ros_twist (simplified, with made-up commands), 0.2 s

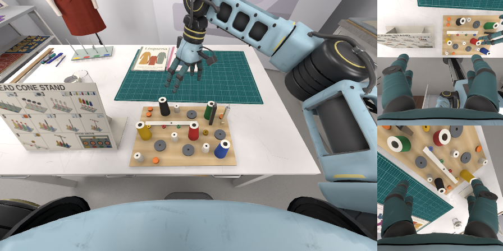R 512 17 262, -7 21 -98, -73 66 19, 112, tips 19 -66 131, 19 66 131, -19 66 131, -19 -66 131. L 457 285 524, 0 0 -100, 0 -100 0, 112, tips 19 66 131, 19 -66 131, -19 -66 131, -19 66 131. Base. Head 0 57. Camera 124 1 562, 54 0 -84, 0 -100 0

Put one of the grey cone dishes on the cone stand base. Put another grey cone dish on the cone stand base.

right_twist: {linear: {x: 0.039, y: -0.086, z: 0.007}, angular: {x: -0.47, y: -0.15, z: -0.27}}
right_gripper: {position: 0.112}
right_thumb: {thumb_x: 0.000, thumb_y: 0.000, thumb_z: 0.000}
right_index: {index_x: 0.000, index_y: 0.000, index_z: 0.000}
right_middle: {middle_x: 0.000, middle_y: 0.000, middle_z: 0.000}
right_ring: {ring_x: 0.000, ring_y: 0.000, ring_z: 0.000}
left_twist: {linear: {x: 0.000, y: 0.000, z: 0.000}, angular: {x: 0.00, y: 0.00, z: 0.00}}
left_gripper: {position: 0.112}
left_thumb: {thumb_x: 0.000, thumb_y: 0.000, thumb_z: 0.000}
left_index: {index_x: 0.000, index_y: 0.000, index_z: 0.000}
left_middle: {middle_x: 0.000, middle_y: 0.000, middle_z: 0.000}
left_ring: {ring_x: 0.000, ring_y: 0.000, ring_z: 0.000}
cmd_vel: {linear: {x: 0.000, y: 0.000}, angular: {z: 0.00}}
head: {pan: 0.00, tilt: 0.00}
